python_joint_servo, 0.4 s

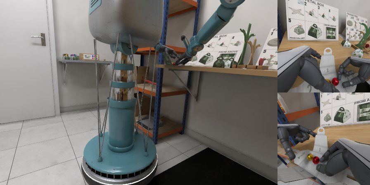R joints 53 44 -100 98 142 10 -17, 399 -45 792, -16 79 -59, 99 14 -8, 3, tips 16 32 124, 17 56 124, 6 44 73. L joints 23 34 -50 104 40 -30 61, 427 20 833, -11 -78 -61, -99 9 7, 72, tips 16 12 123, 15 -105 123, 6 -44 74. Torso joints 329. Base. Camera -378 -714 785, 56 80 -21, 83 -56 5
right.servo_j([0.924, 0.768, -1.741, 1.717, 2.481, 0.183, -0.304])
right.gripper.move(0.003)
right.move_thumb(0.016, 0.032, 0.124)
right.move_index(0.017, 0.056, 0.124)
right.move_middle(0.006, 0.044, 0.073)
left.servo_j([0.395, 0.587, -0.880, 1.812, 0.701, -0.531, 1.057])
left.gripper.move(0.072)
left.move_thumb(0.016, 0.012, 0.123)
left.move_index(0.015, -0.105, 0.123)
left.move_middle(0.006, -0.044, 0.074)
torso.move(0.329)
base.move(0.000, 0.000, 0.000)

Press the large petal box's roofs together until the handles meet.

right.servo_j([0.922, 0.765, -1.745, 1.710, 2.482, 0.186, -0.305])
right.gripper.move(0.005)
right.move_thumb(0.015, 0.033, 0.124)
right.move_index(0.015, 0.060, 0.125)
left.servo_j([0.463, 0.757, -1.085, 1.857, 0.830, -0.224, 0.690])
left.move_thumb(0.015, 0.012, 0.123)
left.move_index(0.016, -0.106, 0.123)
left.move_middle(0.006, -0.043, 0.074)
